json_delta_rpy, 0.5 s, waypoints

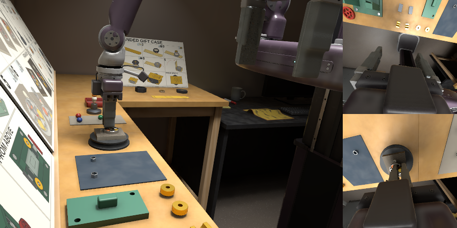R 471 -241 57, 0 0 -100, 1 -100 0, 11. L 357 210 287, 0 0 -100, 0 -100 0, 94. Base. Camera 600 475 304, -39 -88 -28, -92 37 10

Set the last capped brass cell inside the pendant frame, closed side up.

{"right": {"position": {"x": -0.6, "y": -1.1, "z": -3.9}, "grip": 0.28}, "left": {"position": {"x": 0.1, "y": 0.0, "z": 0.0}}, "base": {"forward": 0.2, "left": 0.1, "turn_left": 0.0}}
